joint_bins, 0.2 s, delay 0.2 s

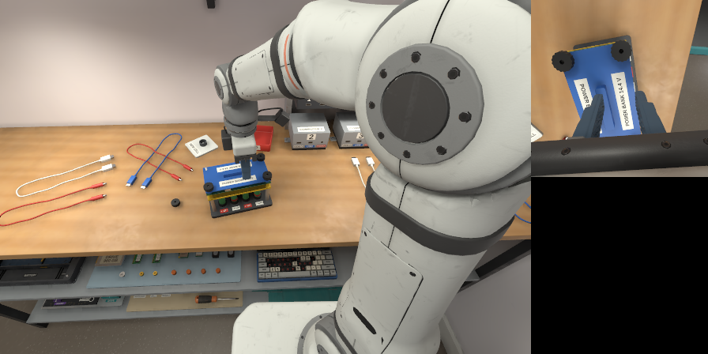R joints -28 5 114 0 60 109, 429 194 143, 1 0 -100, -99 -15 -1, 37. Torso joints 372. Base. Camera 3 150 582, 67 -1 -74, -1 -100 0

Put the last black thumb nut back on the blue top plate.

111 141 111 128 133 92 86 128 128 128 128
